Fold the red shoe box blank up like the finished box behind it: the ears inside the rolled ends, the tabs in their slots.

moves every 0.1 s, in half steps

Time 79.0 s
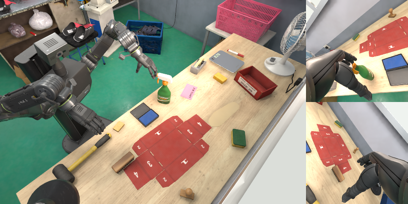C552 R440653343500600500592500460081t513490603i518589604m503589605r489590602l476588586e353645354 L490669429500600500408500539080t513510603i518411604m503410605r489410602l476412586e441651505

R498498501 L498498501
R497496502 L498496501
R497488502e503490500 L498490501e502492499
R498478504e503480500 L497478502e502480499
R500466503e502466499 L497466502e502466499
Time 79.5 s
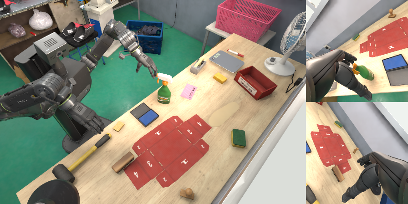C552 R440652343500600500592500460081t513490603i518589604m503589605r489590602l476588586e353644355 L490668429500600500408500539080t513510603i518411604m503410605r489410602l476412586e441649505

R498456501e503456500 L497454502e502456499
R498444501e504448502 L498444501e500450497
R497434502e508444504 L498436501e501446494
R497434502e508444504 L498436501e501446494
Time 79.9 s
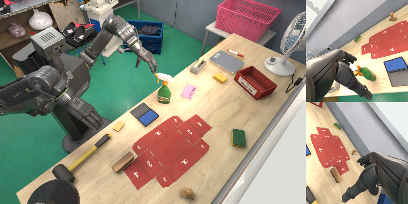C552 R440644343500600500592500460081t513490603i518589604m503589605r489590602l476588586e353635355 L490660429500600500408500539080t513510603i518411604m503410605r489410602l476412586e441641504

R498440501e506446501 L500440503e500446497
R498446501e503446500 L500444503e502446499
R498446501e503446500 L498446501e502446499
R497444502e503446500 L497446502e502448499
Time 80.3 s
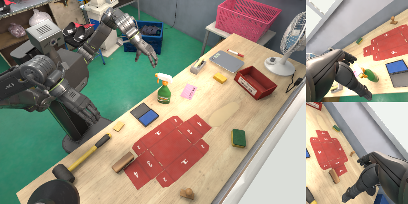C552 R440634343500600500592500460081t513490603i518589604m503589605r489590602l476588586e354626355 L490650429500600500408500539080t513510603i518411604m503410605r489410602l476412586e441632504

R497444502e504448502 L497444502e500448497
R497446502e503450500 L497446502e500450497
R498448501e503450500 L498448501e502450499
R498448501e504448499 L498448501e502450499
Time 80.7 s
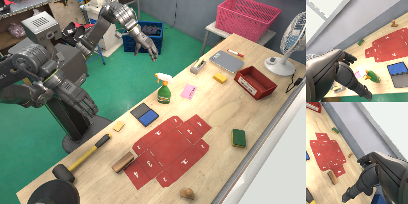C552 R440624343500600500592500460081t513490603i518589604m503589605r489590602l476588586e354617355 L490640429500600500408500539080t513510603i518411604m503410605r489410602l476412586e441623504

R498448501e502448499 L498450501e502450499
R498448504e503448500 L497448502e502448499
R498446504e503448500 L498446504e502448499
R497446502e503448500 L498446504e502448499
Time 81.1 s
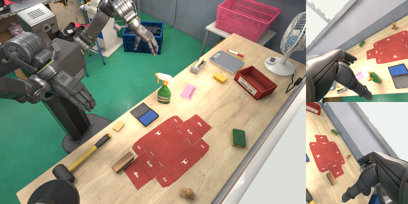C552 R440615343500600500592500460081t513490603i518589604m503589605r489590602l476588586e354608355 L490631429500600500408500539080t513510603i518411604m503410605r489410602l476412586e441614504

R498446501e504448499 L498446501e502448499
R498446501e503448500 L498446501e502448499
R498446501e503448500 L498446501e502448499
R497446502e503448500 L497446502e502448499
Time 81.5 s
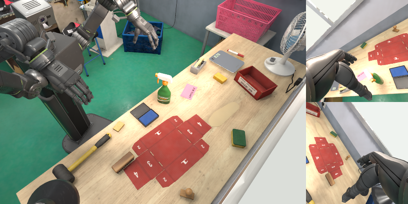C552 R440606343500600500592500460081t513490603i518589604m503589605r489590602l476588586e354599355 L490622429500600500408500539080t513510603i518411604m503410605r489410602l476412586e441605504

R497448502e502448499 L497448502e502450499
R497448502e502448499 L497450502e502450499
R497454502e500450497 L498454501e503450500
R498462504e498454494 L498462501e502454503
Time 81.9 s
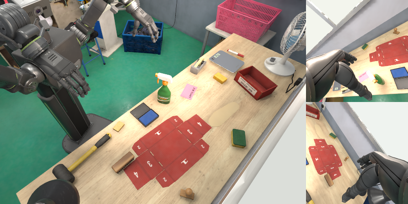C552 R440597343500600500592500460081t513490603i518589604m503589605r489590602l476588586e353590355 L490613429500600500408500539080t513510603i518411604m503410605r489410602l476412586e441596504

R500472503e499466496 L498472501e504466502
hold
hold
hold
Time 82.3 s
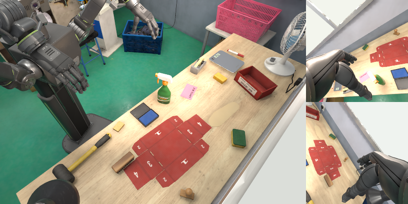C552 R441594343500600500592500460081t513490603i518589604m503589605r489590602l476588586e353586354 L490610429500600500408500539080t513510603i518411604m503410605r489410602l476412586e441591505

R497498502
hold
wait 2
L498498504 B502502498
B506507493
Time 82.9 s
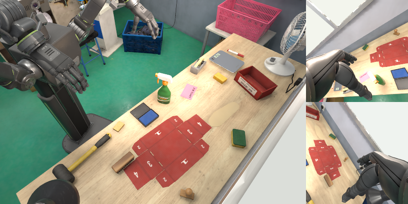C552 R440594343500600500592500460081t513490603i518589604m503589605r489590602l476588586e353586354 L490610429500600500408500540080t513510603i518411604m503410605r489410602l476412586e442591505

B513515485
B520522477
B527529470
B533535464
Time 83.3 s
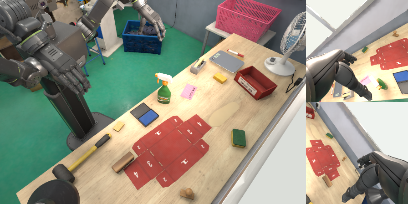C552 R444594342500600500589500454081t513490603i518589604m503589605r489590602l476588586e358586360 L499610425500600500411500545080t513510603i518411604m503410605r489410602l476412586e456592504

B538540459
B542544455
B544546452
B546548450
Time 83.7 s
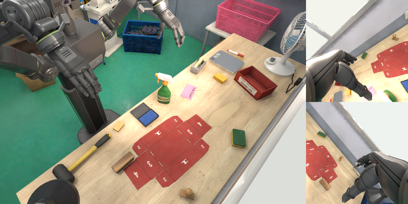C552 R452594341500600500582500443081t513490603i518589604m503589605r489590602l476588586e369586369 L518610415500600500418500557080t513510603i518411604m503410605r489410602l476412586e486591499

B546548449
B545547450
B543545453
B541542456
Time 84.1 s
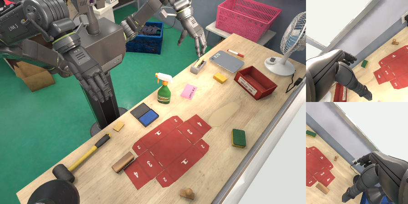C552 R461594338500600500572500431081t513490603i518589604m503589605r489590602l476588586e382586378 L537610401500600500427500569080t513510603i518411604m503410605r489410602l476412586e517591489

B536538461
B530533466
B524527473
L490496503 B518519480
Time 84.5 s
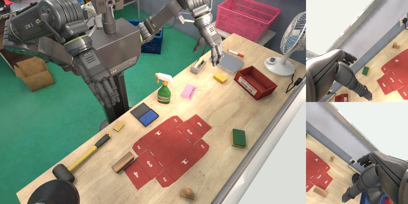C552 R467594334500600500565500424081t513490603i518589604m503589605r489590602l476588586e392586384 L549610390500600500435500576080t513510603i518411604m503410605r489410602l476412586e539591479

B511512488
hold
hold
hold
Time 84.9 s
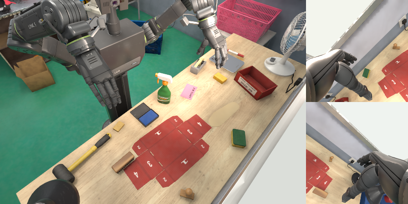C552 R468594334500600500563500422081t513490603i518589604m503589605r489590602l476588586e394586385 L551610387500600500437500577080t513510603i518411604m503410605r489410602l476412586e543591477

hold
hold
hold
hold
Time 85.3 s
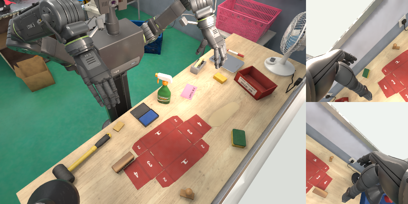C552 R467594333500600500563500422081t513490603i518589604m503589605r489590602l476588586e395586384 L551610387500600500437500577080t513510603i518411604m503410605r489410602l476412586e543591477

hold
hold
hold
hold
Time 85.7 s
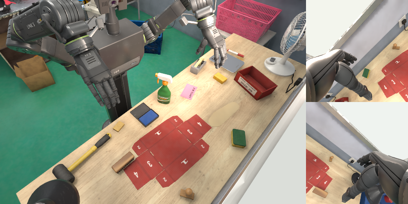C552 R467594334500600500563500422081t513490603i518589604m503589605r489590602l476588586e395586384 L550610387500600500437500577080t513510603i518411604m503410605r489410602l476412586e543591477

hold
Lt501500500
Lt517490502i501494498m500497500r500499500
Lt542465496i502486493m500488497r499493497l499498499
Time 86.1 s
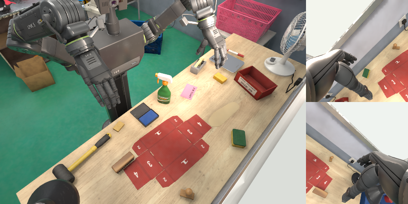C552 R467594334500600500563500422081t513490603i518589604m503589605r489590602l476588586e395586384 L551610387500600500437500577080t517509604i518410604m503410605r489410602l476412586e543591477

Lt549440481i504473482m500476492r498487494l496494495
Lt529425465i504475482m500469485r497475486l493489491
Lt495433463m500477487r497479487l492488489
Lr498484487
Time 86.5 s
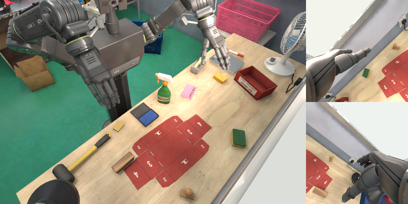C552 R467594334500600500563500422081t513490603i518589604m503589605r489590602l476588586e395586384 L551610387500600500437500577038t565432572i522384586m503378592r487386590l470404580e543591477

Lt484483491i500499498m500496496
Lt493498501i501502502m500508506r499499498
Lt495506508i501510509m501549516r501527516l500508506
Lt490512513i502518512m501585494r504571510l506542513
